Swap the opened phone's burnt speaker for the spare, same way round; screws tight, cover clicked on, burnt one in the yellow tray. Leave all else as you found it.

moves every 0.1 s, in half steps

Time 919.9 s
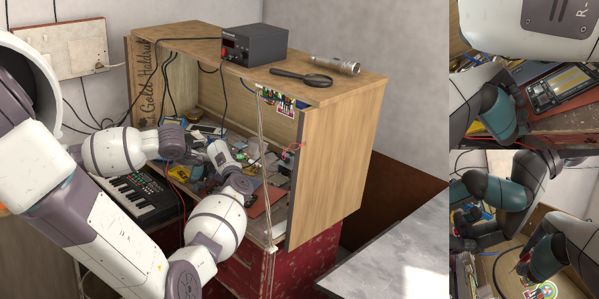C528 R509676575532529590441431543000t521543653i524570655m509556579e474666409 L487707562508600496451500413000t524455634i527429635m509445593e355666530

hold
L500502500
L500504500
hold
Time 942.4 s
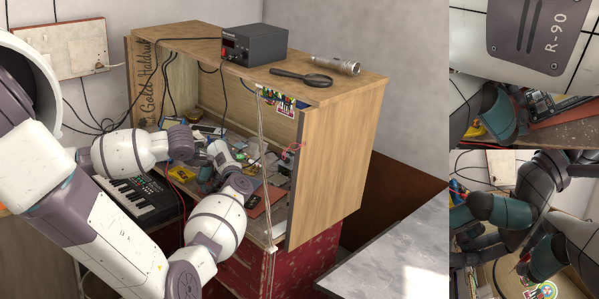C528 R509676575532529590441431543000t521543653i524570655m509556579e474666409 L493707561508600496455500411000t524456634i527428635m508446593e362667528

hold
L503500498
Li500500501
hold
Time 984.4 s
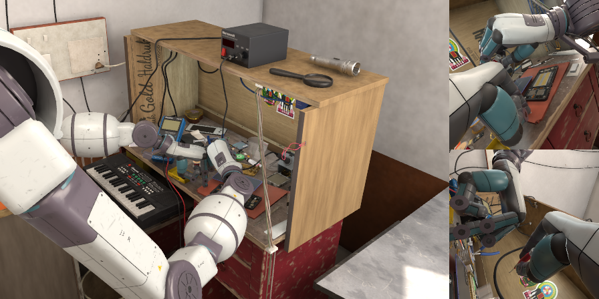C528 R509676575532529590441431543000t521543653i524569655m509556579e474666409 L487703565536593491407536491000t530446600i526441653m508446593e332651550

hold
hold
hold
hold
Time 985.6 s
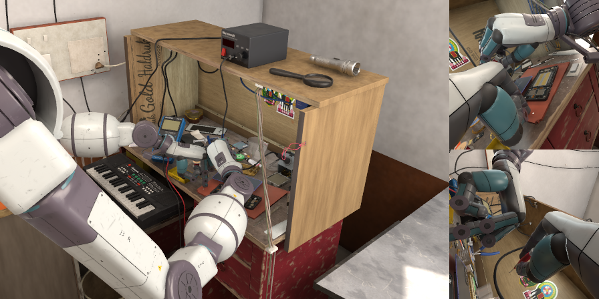C528 R509676575532529590441431543000t521543653i524569655m509556579e474666409 L487703565536593491407536491000t530446600i526441653m508446593e332651550

hold
hold
hold
hold
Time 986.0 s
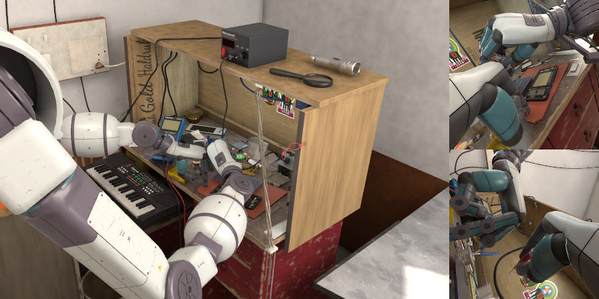C528 R509676575532529590441431543000t521543653i524569655m509556579e474666409 L487703565536593491407536491000t530446600i526441653m508446593e332651550

hold
hold
hold
hold
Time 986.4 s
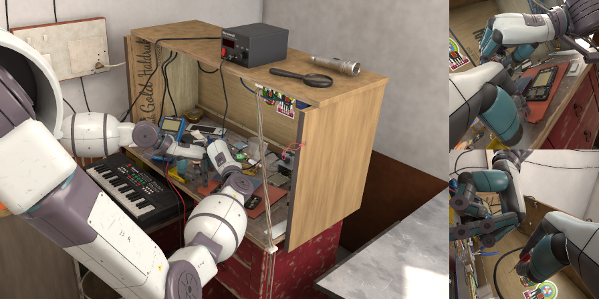C528 R509676575532529590441431543000t521543653i524569655m509556579e474666409 L487703565536593491407536491000t530446600i526441653m508446593e332651550

hold
hold
hold
hold
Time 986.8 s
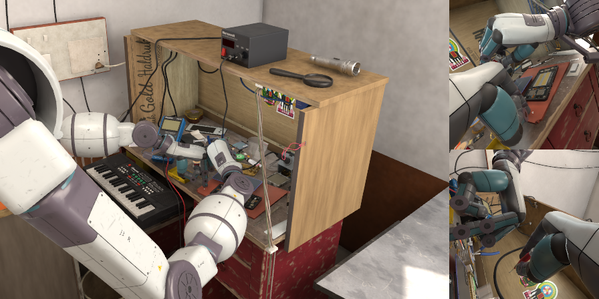C528 R509676575532529590441431543000t521543653i524569655m509556579e474666409 L487703565536593491407536491000t530446600i526441653m508446593e332651550

hold
hold
hold
hold
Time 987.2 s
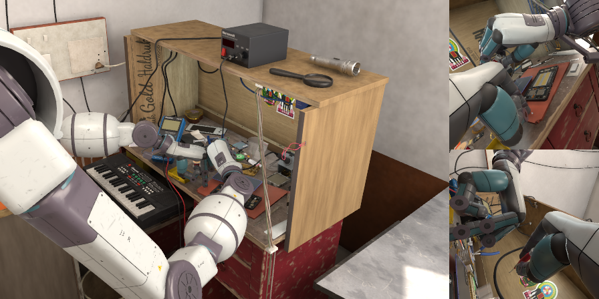C528 R509676575532529590441431543000t521543653i524569655m509556579e474666409 L487703565536593491407536491000t530446600i526441653m508446593e332651550

hold
hold
hold
hold
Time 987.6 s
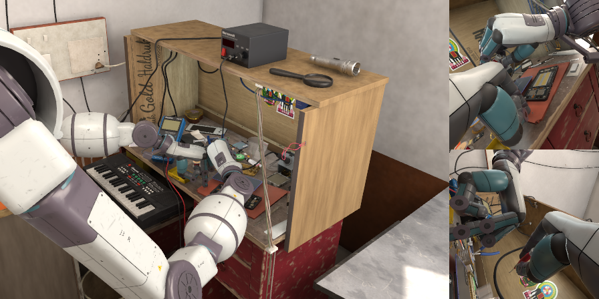C528 R509676575532529590441431543000t521543653i524569655m509556579e474666409 L487703565536593491407536491000t530446600i526441653m508446593e332651550

hold
hold
hold
hold
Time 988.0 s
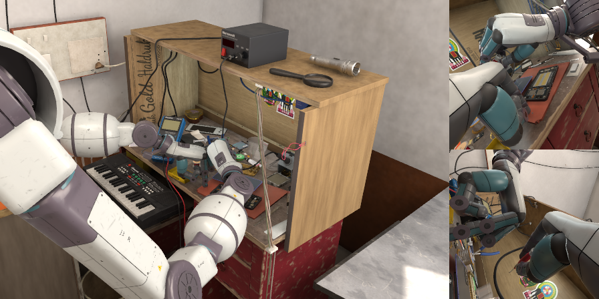C528 R509676575532529590441431543000t521543653i524569655m509556579e474666409 L487703565536593491407536491000t530446600i526441653m508446593e332651550

hold
hold
hold
Rt502510497i501492497 L503500498
L506500494
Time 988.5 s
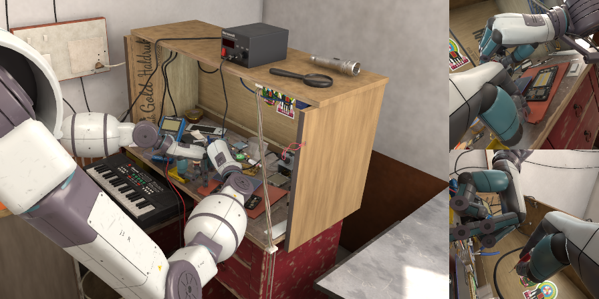C528 R509676575532529590441431543000t521543653i524570655m509556579e474666409 L487703565536593491407536491000t530446600i526441653m508446593e332651550

L505502492
L501502494
L499500496
L498498497
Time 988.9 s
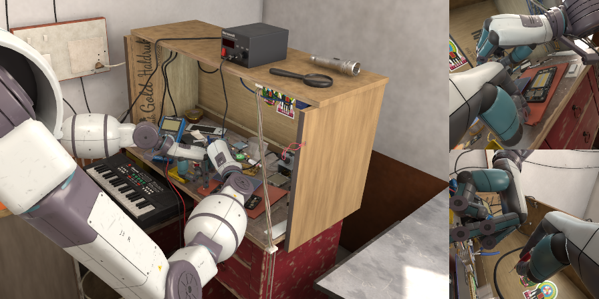C528 R509676575532529590441431543000t522543653i524570655m509556579e474666409 L488703563536593491407536491000t530446600i526441653m508446593e333652549

hold
hold
hold
hold
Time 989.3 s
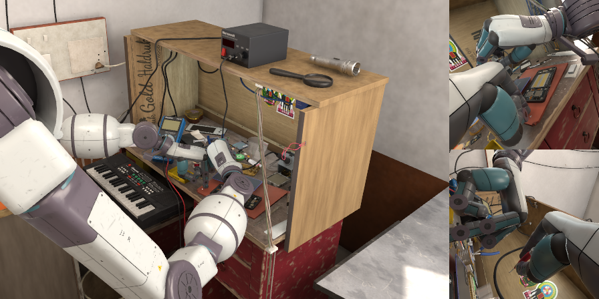C528 R509676575532529590441431543000t522543653i524570655m509556579e474666409 L487703563536593491407536491000t530446600i526441653m508446593e332652549

hold
hold
hold
hold
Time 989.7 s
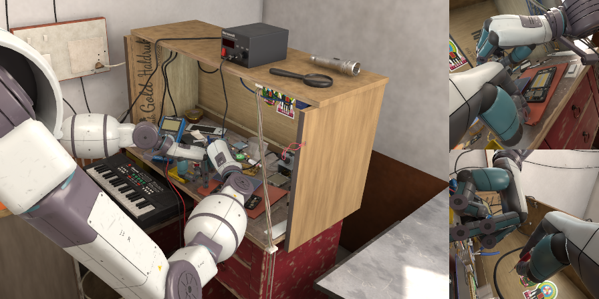C528 R509676575532529590441431543000t522543653i524570655m509556579e474666409 L487703563536593491407536491000t530446600i526441653m508446593e332652549

hold
hold
hold
hold
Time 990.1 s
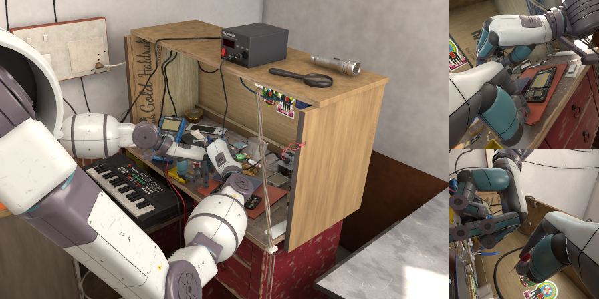C528 R509676575532529590441431543000t522543653i524570655m509556579e474666409 L487703563536593491407536491000t530446600i526441653m508446593e332652549

hold
hold
hold
hold
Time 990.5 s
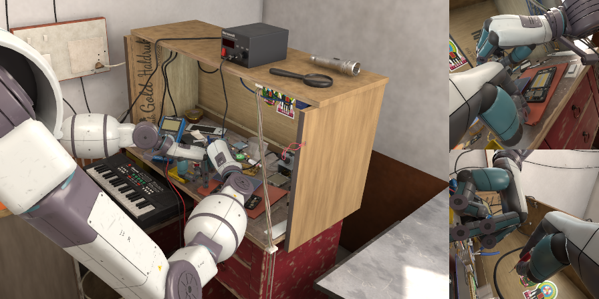C528 R509676575532529590441431543000t522543653i524570655m509556579e474666409 L487703563536593491407536491000t530446600i526441653m508446593e332652549

hold
hold
hold
hold
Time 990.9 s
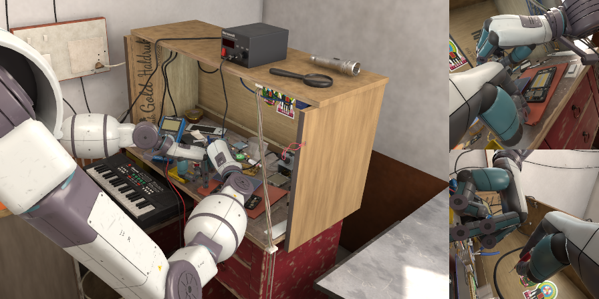C528 R509676575532529590441431543000t522543653i524570655m509556579e474666409 L487703563536593491407536491000t530446600i526441653m508446593e332652549

hold
hold
hold
hold
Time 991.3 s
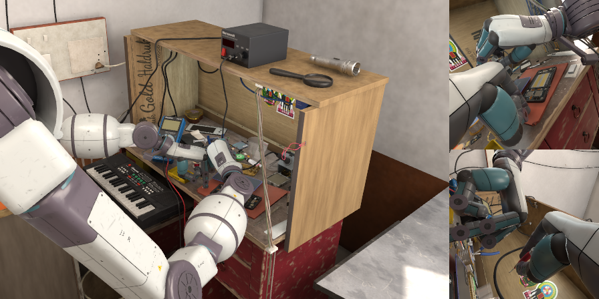C528 R509676575532529590441431543000t522543653i524570655m509556579e474666409 L487703563536593491407536491000t530446600i526441653m508446593e332652549

hold
hold
hold
hold
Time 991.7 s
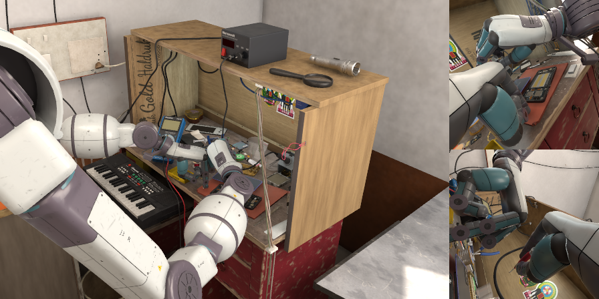C528 R509676575532529590441431543000t522543653i524570655m509556579e474666409 L487703563536593491407536491000t530446600i526441653m508446593e332652549

hold
hold
hold
hold
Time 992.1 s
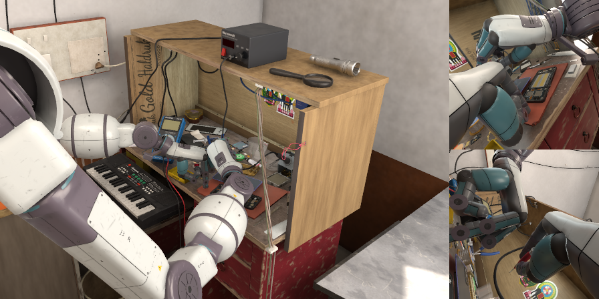C528 R509676575532529590441431543000t522543653i524570655m509556579e474666409 L487703563536593491407536491000t530446600i526441653m508446593e332652549

hold
hold
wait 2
L497500499
hold
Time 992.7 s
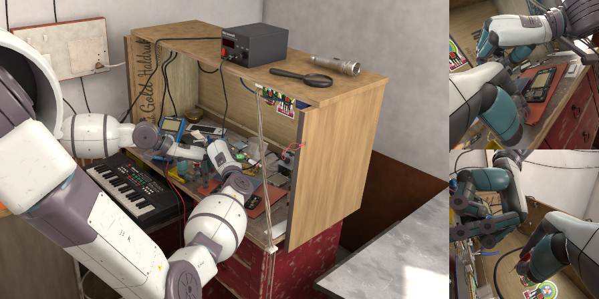C528 R509676575532529590441431543000t522543653i524570655m509556579e474666409 L487703563536593491407536491000t530446600i526441653m508446593e332652549

hold
hold
L499500498
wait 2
L499500498
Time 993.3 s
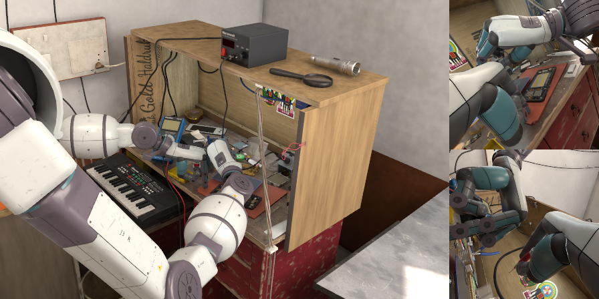C528 R509676575532529590441431543000t522543653i524570655m509556579e474666409 L487703563536593491407536491000t530446600i526441653m508446593e332652549

hold
hold
hold
L500498500
L500496500
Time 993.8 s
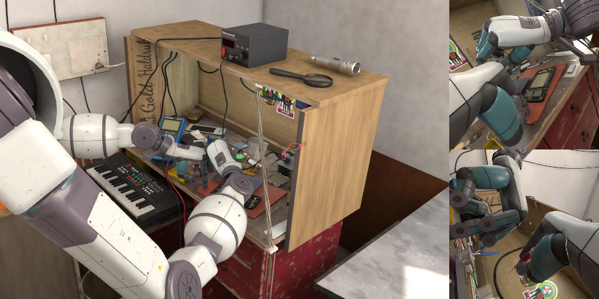C528 R509676575532529590441431543000t522543653i524570655m509556579e474666409 L487702563536593491407536491000t530446600i526441653m508446593e332652549

L501492502
L502492503
L503494508
L502496511
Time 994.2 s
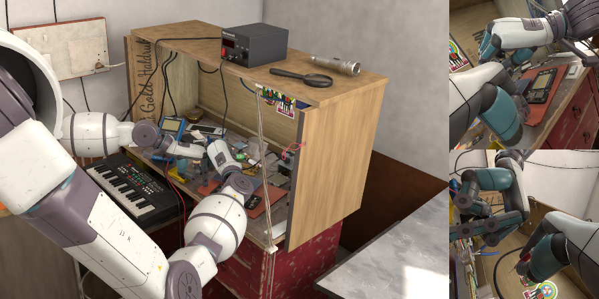C528 R509676575532529590441431543000t522543653i524570655m509556579e474666409 L487701564536593491407536491000t530446600i526441653m508446593e332651549

L502498513
L502498513
L500500512
L501500509
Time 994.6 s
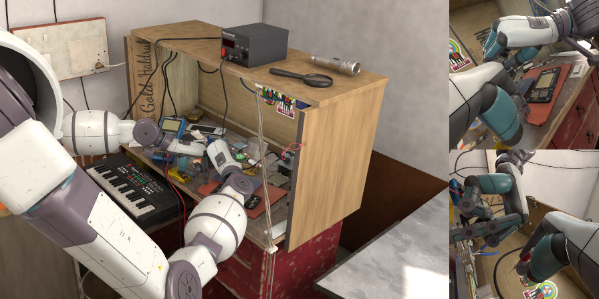C528 R509676575532529590441431543000t522543653i524570655m509556579e474666409 L487701566536593491407536491000t530446600i526441653m508446593e332650551

L502502506
hold
L500500500
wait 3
L497500495500504500500
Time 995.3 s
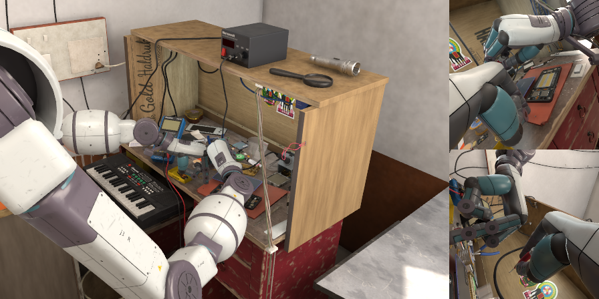C528 R509676575532529590441431543000t522543653i524570655m509556579e474666409 L487701567536593491407536491000t530446600i526441653m508446593e333650551

L493500490500508500500
L491500487499510498500
L491502487499510498500
L491502487500510500500
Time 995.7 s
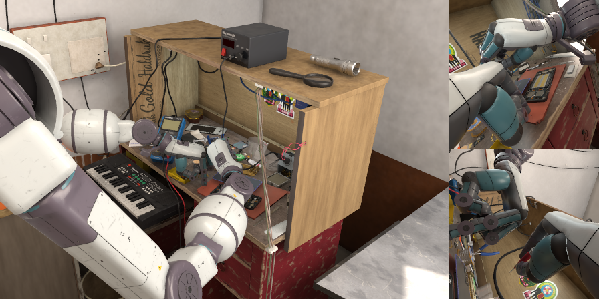C528 R509676575532529590441431543000t522543653i524570655m509556579e474666409 L486701564536593489407536496000t530446600i526441653m508446593e331648553

L492500488500510500500
L495502489500508500500
L495504492500506500500
L497506495
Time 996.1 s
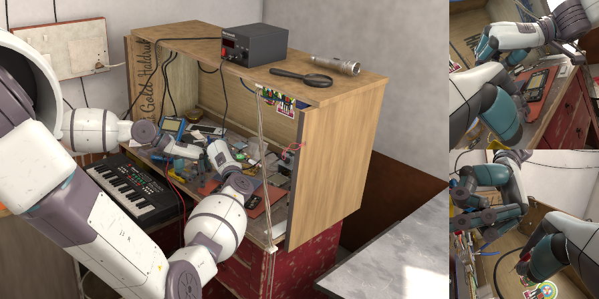C528 R509676575532529590441431543000t522543653i524570655m509556579e474666409 L485702562536593487407536502000t530446600i526441653m508446593e331647554

L499506498
hold
hold
hold
L500502500
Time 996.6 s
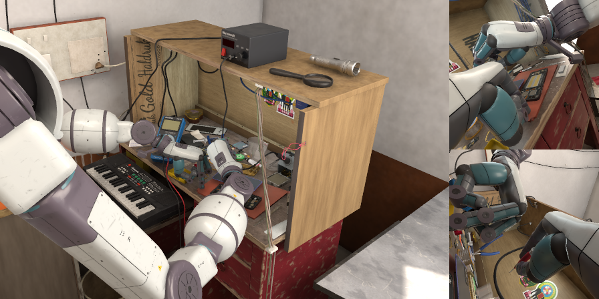C528 R509676575532529590441431543000t522543653i524570655m509556579e474666409 L484702562536593487407536502000t530446600i526441653m508446593e331647554

hold
L500504500
L500504500
hold
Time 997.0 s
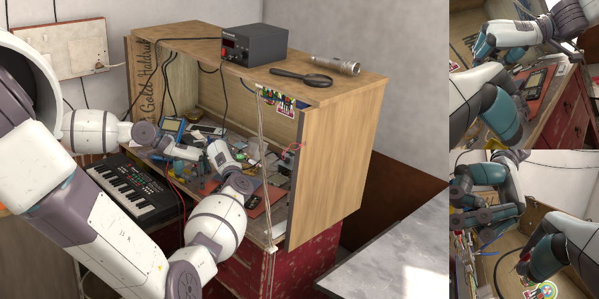C528 R509676575532529590441431543000t522543653i524570655m509556579e474666409 L484703562536593487407536503000t530446600i526441653m508446593e331647554

hold
hold
L502500503
L503500505
L503500505
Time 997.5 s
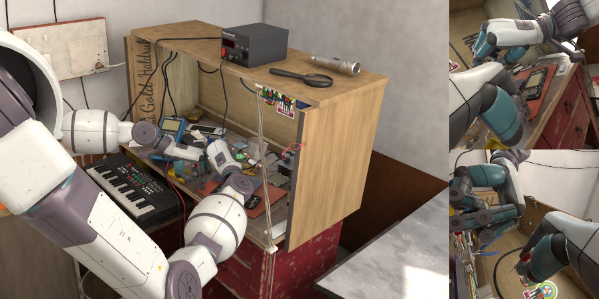C528 R509676575532529590441431543000t522543653i524570655m509556579e474666409 L485703562536593487407536503000t530446600i526441653m508446593e331647554

L502500503
hold
L501500502
hold
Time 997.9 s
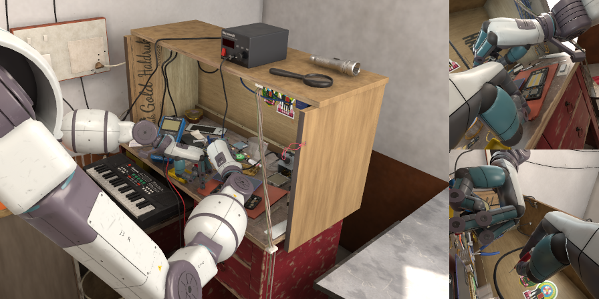C528 R509676575532529590441431543000t522543653i524570655m509556579e474666409 L485703563536593487407536503000t530446600i526441653m508446593e332647554

hold
hold
hold
hold
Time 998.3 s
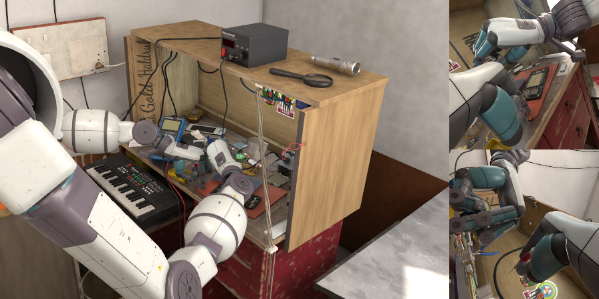C528 R509676575532529590441431543000t522543653i524570655m509556579e474666409 L485703563536593487407536502000t530446600i526441653m508446593e332647554

hold
hold
hold
hold
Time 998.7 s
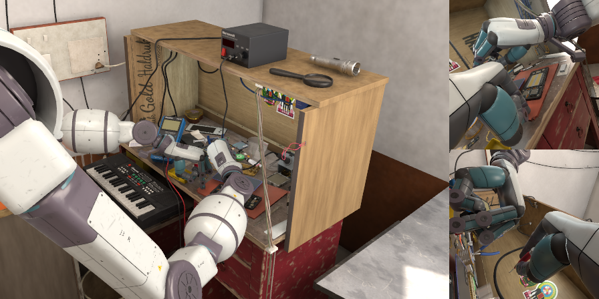C528 R509676575532529590441431543000t522543653i524570655m509556579e474666409 L485703563536593487407536502000t530446600i526441653m508446593e332647554

L501498502
hold
hold
hold
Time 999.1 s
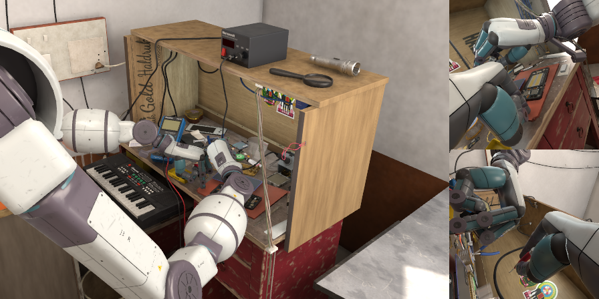C528 R509676575532529590441431543000t522543653i524570655m509556579e474666409 L485703563536593487407536502000t530446600i526441653m508446593e332647554

hold
hold
hold
hold
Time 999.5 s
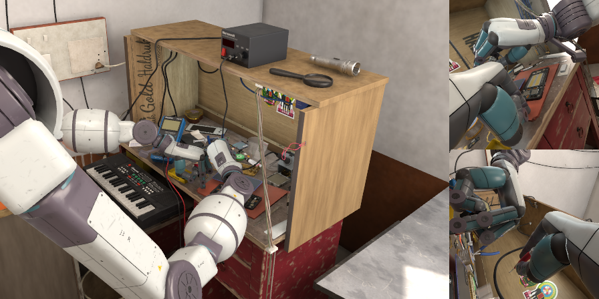C528 R509676575532529590441431543000t522543653i524570655m509556579e474666409 L485703563536593487407536502000t530446600i526441653m508446593e332647554

hold
L501500502
L502500503
hold
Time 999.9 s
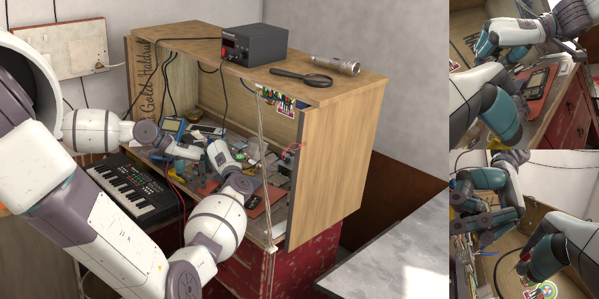C528 R509676575532529590441431543000t522543653i524570655m509556579e474666409 L485703563536593487407536502000t530446600i526441653m508446593e332647554

hold
hold
Li500501500
hold
